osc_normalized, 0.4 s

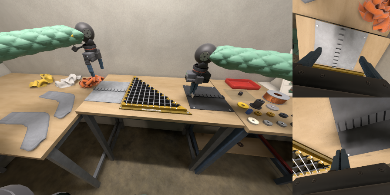R 644 -209 78, 0 -1 -100, 0 -100 1, 3. L 716 392 148, 0 0 -100, 100 0 0, 110. Base. Head 6 39. Camera 146 10 413, 77 8 -63, 11 -99 0

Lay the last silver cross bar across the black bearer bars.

[-0.259, 0.425, -0.013, 0.000, 0.000, 0.000, 1.00, 0.000, 0.004, -0.002, 0.000, 0.000, 0.000, -1.00, 0.000, 0.000, 0.000, 0.000, 0.000]
